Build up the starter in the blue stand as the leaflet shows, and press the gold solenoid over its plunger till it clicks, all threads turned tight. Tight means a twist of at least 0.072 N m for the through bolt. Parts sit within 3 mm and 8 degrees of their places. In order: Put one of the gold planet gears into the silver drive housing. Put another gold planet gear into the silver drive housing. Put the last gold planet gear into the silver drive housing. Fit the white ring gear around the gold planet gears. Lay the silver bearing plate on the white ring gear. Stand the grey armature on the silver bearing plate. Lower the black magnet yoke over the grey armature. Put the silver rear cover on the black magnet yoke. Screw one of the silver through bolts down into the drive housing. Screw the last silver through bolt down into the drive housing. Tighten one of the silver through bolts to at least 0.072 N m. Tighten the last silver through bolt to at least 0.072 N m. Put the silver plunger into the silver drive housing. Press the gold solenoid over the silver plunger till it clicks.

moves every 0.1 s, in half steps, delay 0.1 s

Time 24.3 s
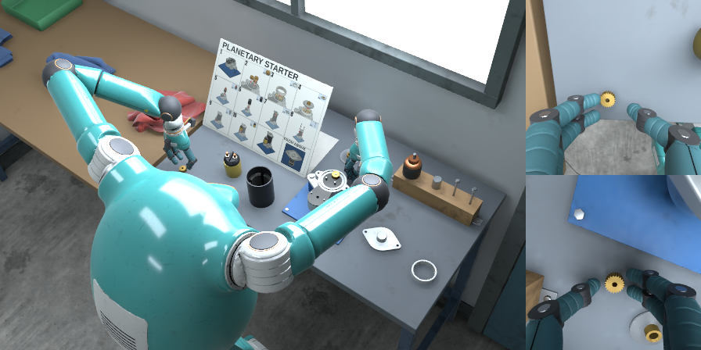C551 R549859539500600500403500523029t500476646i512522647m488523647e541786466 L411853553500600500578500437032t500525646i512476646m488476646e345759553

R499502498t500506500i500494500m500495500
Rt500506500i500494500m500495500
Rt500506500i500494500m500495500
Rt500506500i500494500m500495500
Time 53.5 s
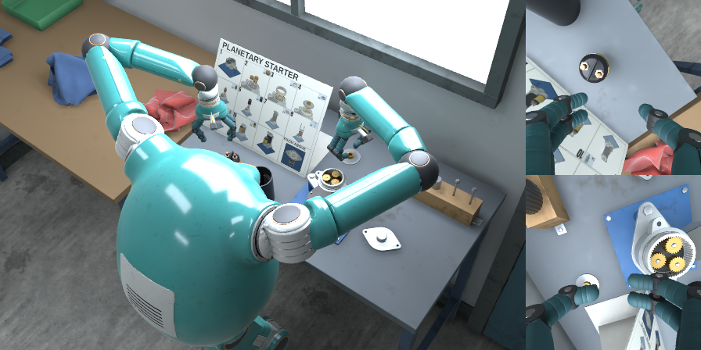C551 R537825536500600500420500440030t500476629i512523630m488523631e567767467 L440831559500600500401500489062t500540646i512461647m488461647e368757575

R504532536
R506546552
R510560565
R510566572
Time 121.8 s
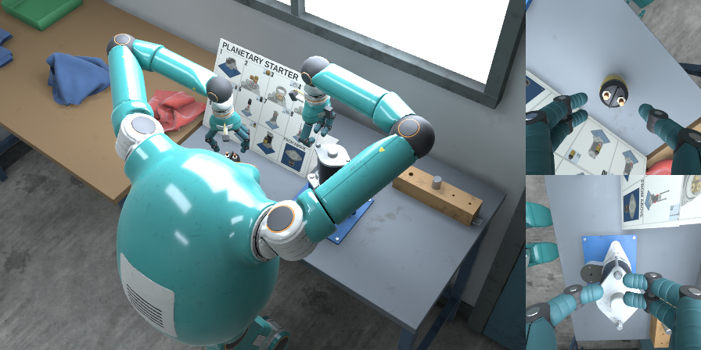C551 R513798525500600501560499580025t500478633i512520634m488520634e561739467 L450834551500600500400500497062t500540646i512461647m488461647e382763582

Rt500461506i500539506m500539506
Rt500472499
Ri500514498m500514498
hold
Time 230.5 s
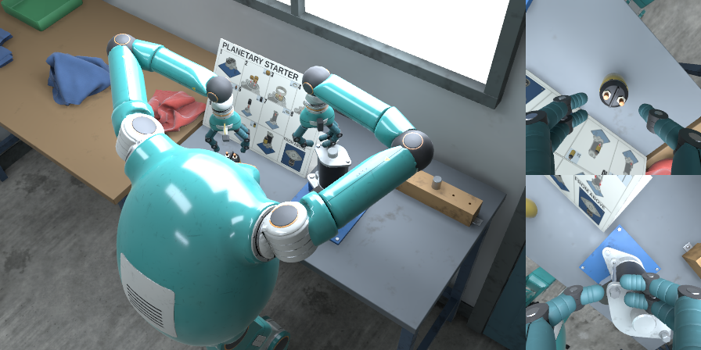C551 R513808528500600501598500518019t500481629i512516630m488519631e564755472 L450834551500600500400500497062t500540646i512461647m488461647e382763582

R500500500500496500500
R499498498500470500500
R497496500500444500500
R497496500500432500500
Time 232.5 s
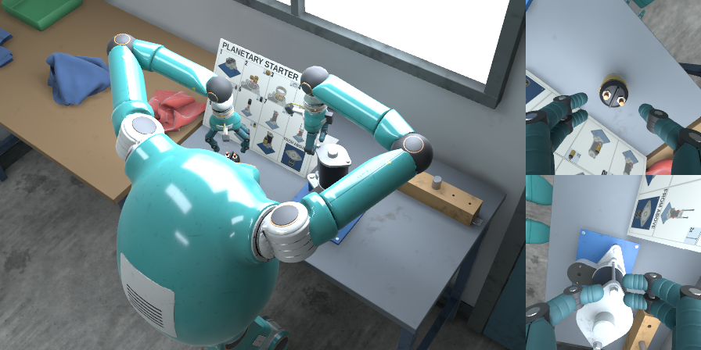C551 R512808527500600501535499594019t500481629i512517630m488518631e564759473 L449834551500600500400500497062t500540646i512461647m488461647e382763582

R500502500t500505500i500495500m500495500
Rt500504500i500495500m500495500
Rt500503500i500495500m500495500
Rt500503500i500495500m500495500
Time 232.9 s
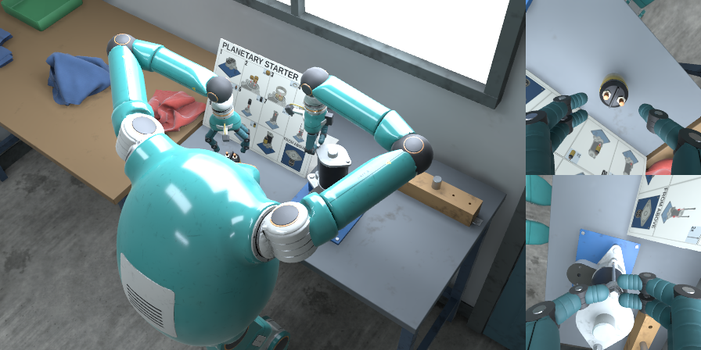C551 R512808527500600501535499594008t500487629i512512631m488512631e564759472 L450834551500600500400500497062t500540646i512461647m488461647e382763582

Rt500503500i500495500m500495500
Rt500504500i500495500m500500499
Rt500500499i500500499m500498499
Rt500507495i500495496m500492495
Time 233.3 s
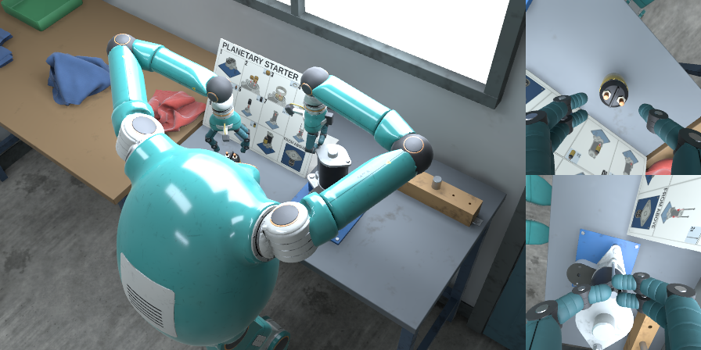C551 R512808527500600501535499594002t500489630i512506631m488511631e564759472 L450834551500600500400500497062t500540646i512461647m488461647e382763582

Rt500513489i500490492m500485491
Rt500518485i500486491m500481488
Ri500490494
Rt500519486i500492496m500479488
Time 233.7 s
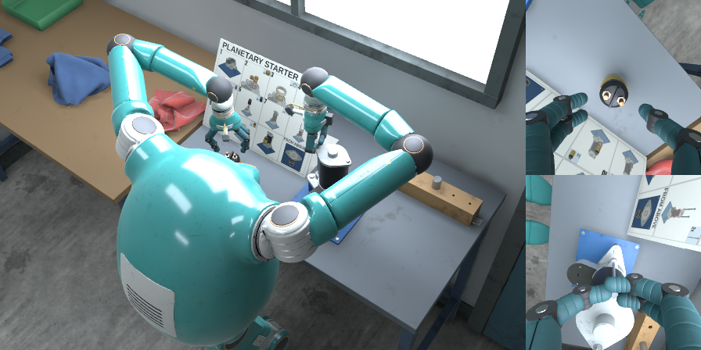C551 R512808527500600501535499594000t500490629i512499625m488511631e564759472 L450834550500600500400500497062t500540646i512461647m488461647e382763582

Rt500520485
Ri500492495m500478487
Rt500520484
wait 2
R501502502500514500500
R501502502500526500500
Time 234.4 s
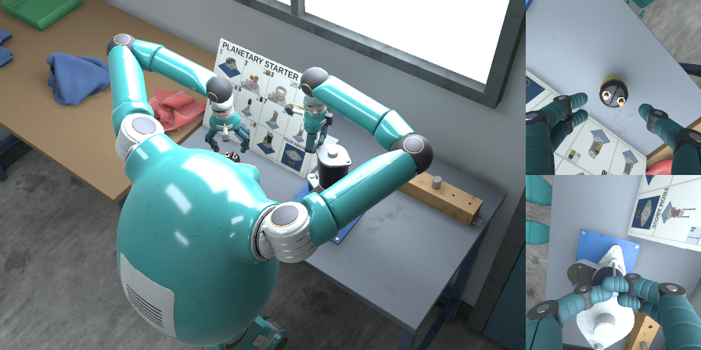C551 R512808527500600501536499593000t500491630i512497626m488511632e564759472 L449834550500600500400500497062t500540646i512461647m488461647e382763582

R501502502500530500500
R501502502498532501500i500492494m500477485
R501502502498532501500
R501502502500532500500
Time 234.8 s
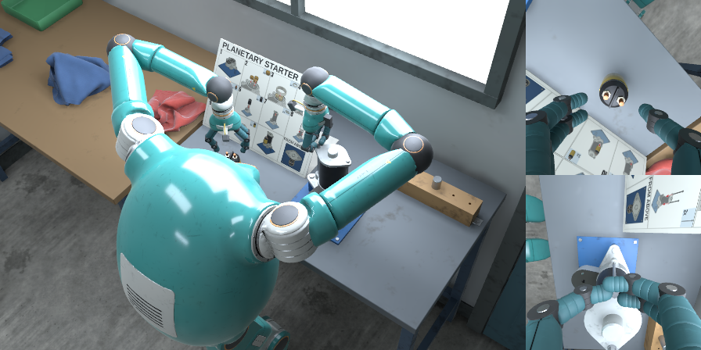C551 R512808527500600501556499583000t500491630i512497626m488511632e564758472 L449834550500600500400500497062t500540646i512461647m488461647e382763582

R501502502500532500500
R501502502500532500500
R501502502500530500500e499490498
R503502500500530500500
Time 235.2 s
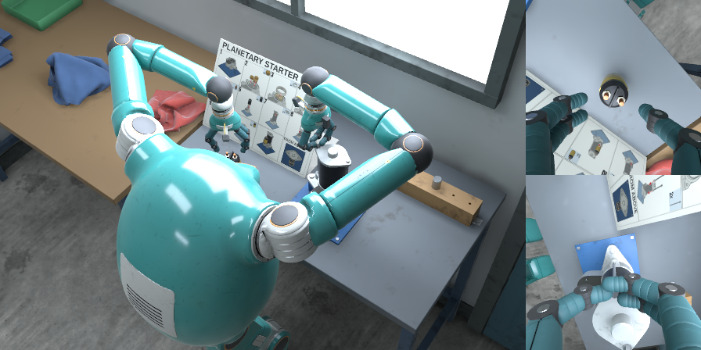C551 R513808527500600501574499568000t500491630i512497626m488511632e564758472 L449834550500600500400500497062t500540646i512461647m488461647e382763582

R503502500498532501500
R503502500498532501500
R503502500500532500500
R503502500500532500500
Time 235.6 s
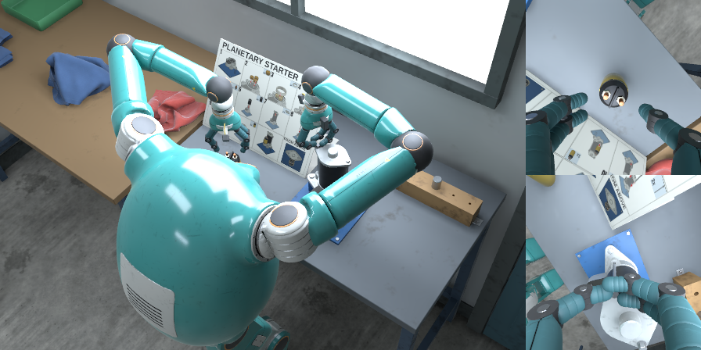C551 R513808528500600501587500549000t500491630i512497626m488511632e563756472 L449834551500600500400500497062t500540646i512461647m488461647e382763582

R503502500500530500500
R502502499500530500500
R502502499500524500500
R502502499500514500500
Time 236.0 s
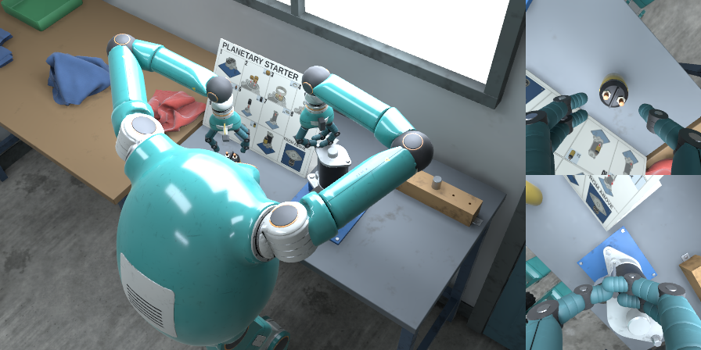C551 R513808528500600501596500529000t500491630i512497626m488511632e564756472 L449834551500600500400500497062t500540646i512461647m488461647e382763582

R502502499500510500500
R502502499500510500500
R502502499498512501500
R502502499498510501500
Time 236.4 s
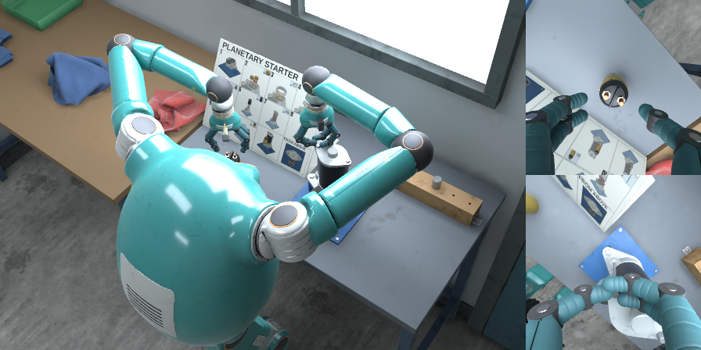C551 R513808528500600501598500521000t500491630i512497626m488511632e564756472 L449834551500600500400500497062t500540646i512461647m488461647e382763582

R500502500500506500500
hold
hold
Rt500516489i500494496m500481490
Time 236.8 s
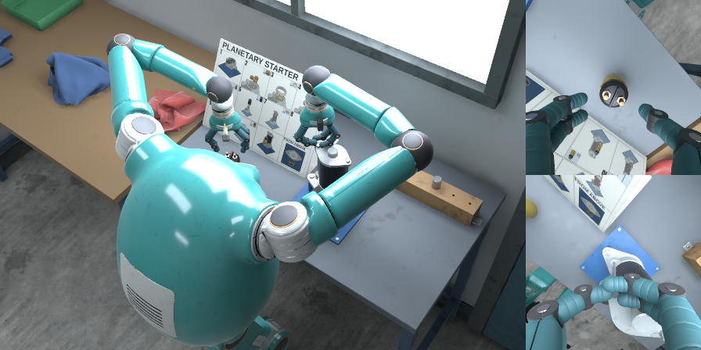C551 R513808528500600501599500517000t500491630i512497626m488511632e563756472 L449834550500600500400500497062t500540646i512461647m488461647e382763582

Rt500506497i500498499m500493497
Rt500499500i500501500m500501500
Rt500498500i500502500m500502500
R499502498t500496500i500503500m500504500
Rt500495500i500504500m500505500
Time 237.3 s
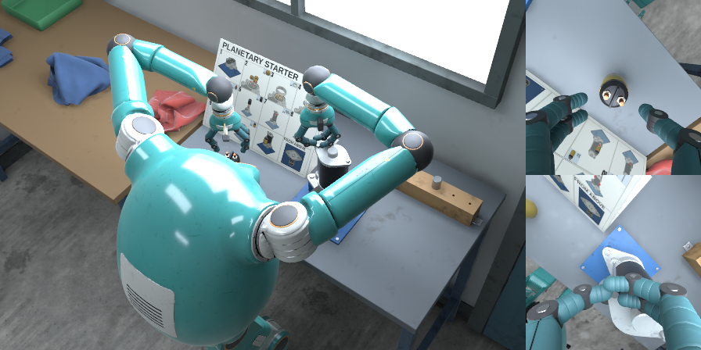C551 R513808528500600501599500517000t500490630i512498627m488512632e563756472 L450834551500600500400500497062t500540646i512461647m488461647e382763582

Rt500491500i500516502m500509499
Rt500494499i500516503m500505499
Ri500513503m500501499
Ri500507502
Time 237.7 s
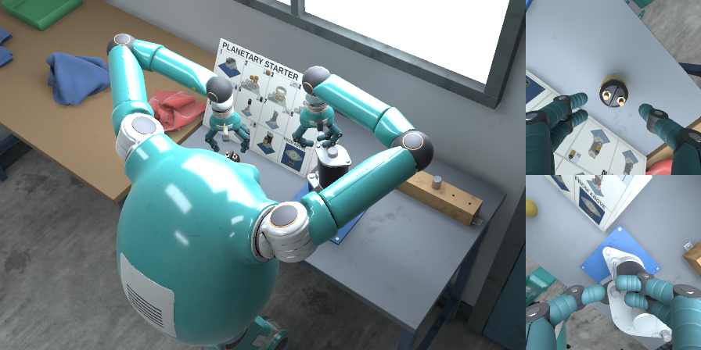C551 R513808528500600501599500517017t500482630i512512629m488520631e564756472 L449834551500600500400500497062t500540646i512461647m488461647e382763582

hold
Ri500502501
R500500500500494500500
R500498500500470500500
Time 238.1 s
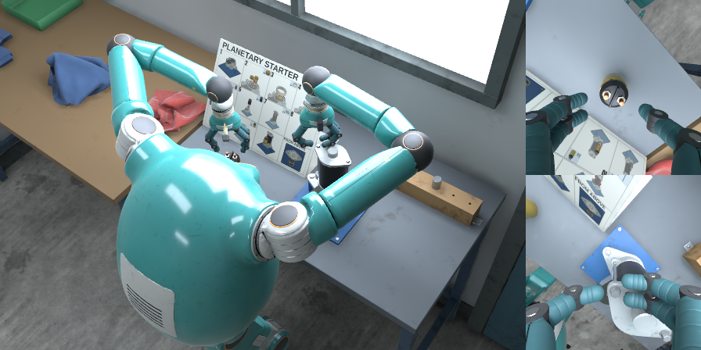C551 R513808528500600501598500518019t500481629i512517630m488518631e564756472 L450834551500600500400500497062t500540646i512461647m488461647e382763582

R497498500500444500500
R497496500500432500500
R496496498500430500500
R496496498500430500500
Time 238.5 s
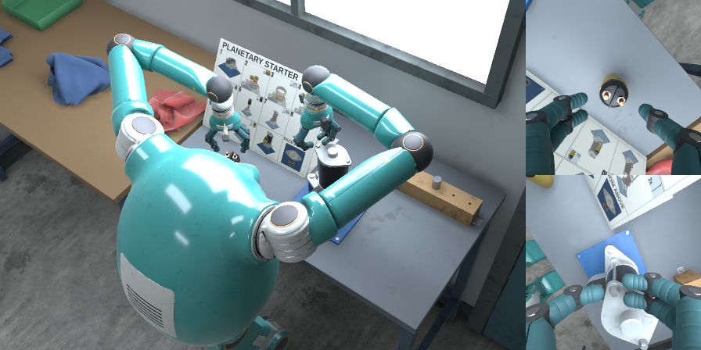C551 R513808528500600501583500555019t500481629i512517631m488518631e563757472 L449834551500600500400500497062t500540646i512461647m488461647e382763582

R498496497500428500500e500500500
R499496498500428500500
R499496498500430500500
R500498497500430500500
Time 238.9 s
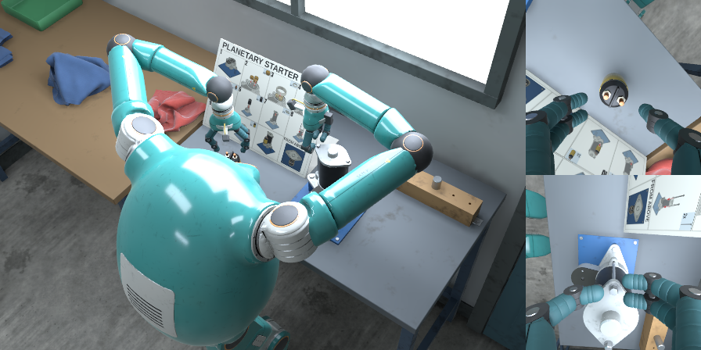C551 R512807527500600500544500590019t500481629i512517631m488518631e563757472 L449834551500600500400500497062t500540646i512461647m488461647e382763582

R500496497500434500500
R500498497500458500500
hold
hold
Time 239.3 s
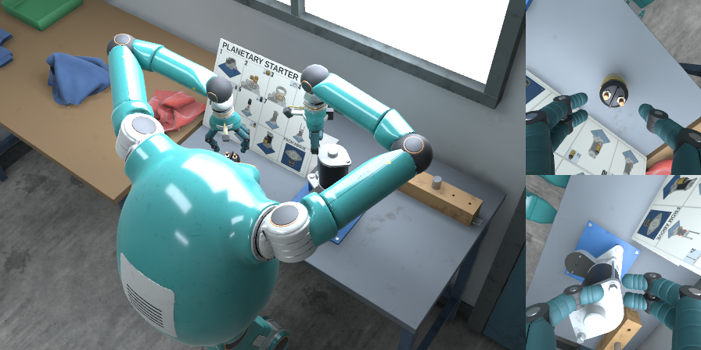C551 R512806526500600500507500600019t500481629i512517631m488518631e564759473 L450834551500600500400500497062t500540646i512461647m488461647e382763582

R500500500500500500500
hold
R500500500500506500500
R498504501500532500500
R500508503500556500500
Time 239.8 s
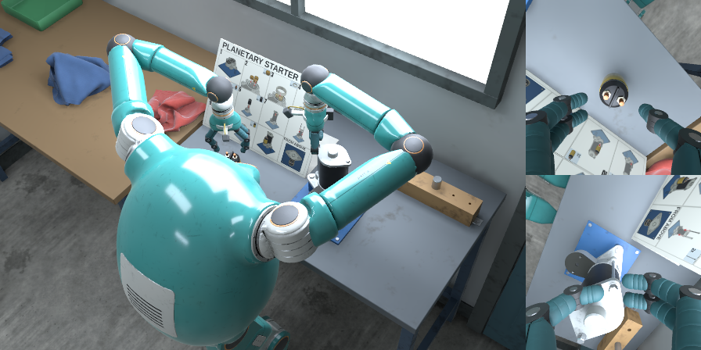C551 R512806526500600500511500599019t500481629i512517631m488518631e564759473 L450834551500600500400500497062t500540646i512461647m488461647e382763582

R500510503500542500500
R500510500500516500500t500504500i500496500m500495500
Rt500505500i500495500
Ri500495500m500495500
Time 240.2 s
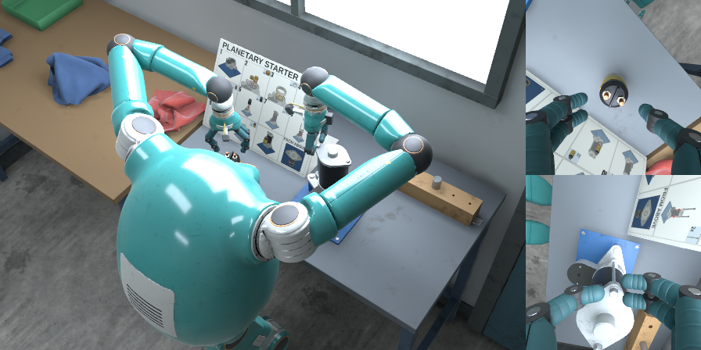C551 R512808527500600500535500594016t500483629i512516631m488516631e564759473 L450834551500600500400500497062t500540646i512461647m488461647e382763582

Rt500503501i500495500m500495500
Rt500503501i500495500m500495500
Rt500503500i500495500m500495500
Rt500504500i500495500m500500499
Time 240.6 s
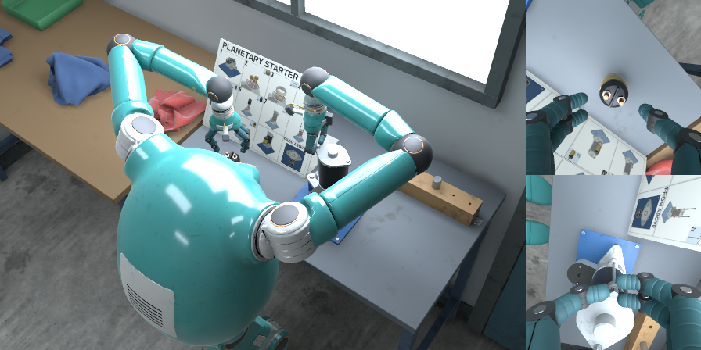C551 R512808527500600501535499594006t500487630i512510631m488511631e564759473 L450834551500600500400500497062t500540646i512461647m488461647e382763582

Rt500504500i500495500m500500499
Rt500499500i500499500m500499499
Rt500506495i500495496m500492496
Rt500512490i500491493m500487493
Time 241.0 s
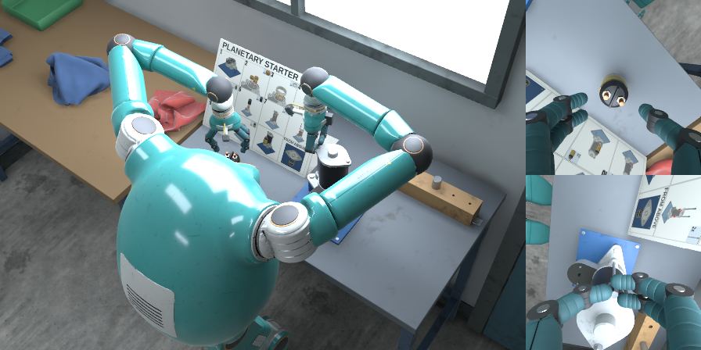C551 R512808527500600501535499594002t500490630i512505631m488511631e564759473 L449834550500600500400500497062t500540646i512461647m488461647e382763582

Rt500511492i500492495m500488494
Rt500513491i500494497m500486493
hold
Rt500514491i500496498m500485493
Rt500514490i500495497m500484492
hold
Rt500516488i500494496m500482490
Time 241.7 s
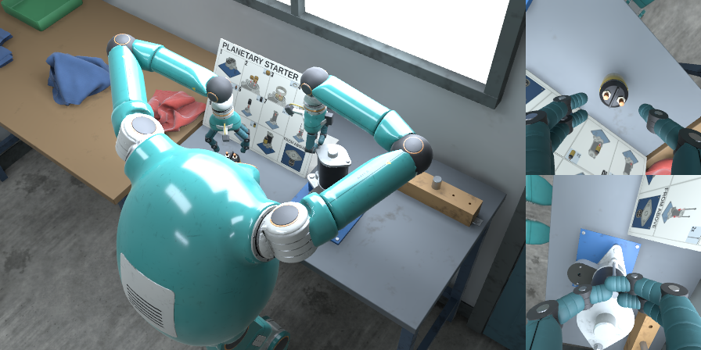C551 R512808527500600501535499594000t500490630i512499627m488511631e564759473 L449834550500600500400500497062t500540646i512461647m488461647e382763582

R501502502500506500500
R501502502500518500500
R501502502500528500500t500517487i500493495m500481489
R501502502500532500500e500490500
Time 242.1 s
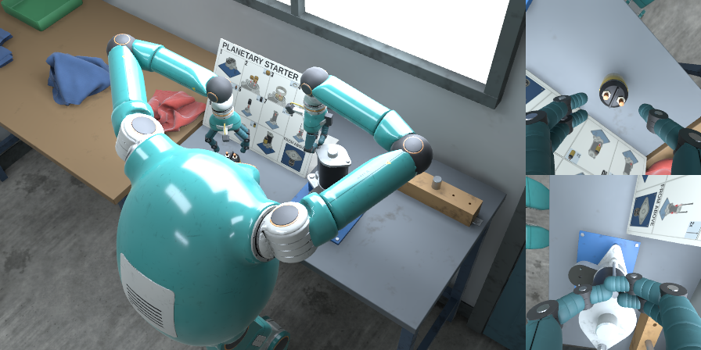C551 R512808527500600501543499590000t500490630i512499627m488511631e564759473 L449834550500600500400500497062t500540646i512461647m488461647e382763582

R501502502500532500500
R501502502500532500500t500518486i500493495m500480489
R500500500500492500500
R500500500500478500500t500519485i500492494m500478487
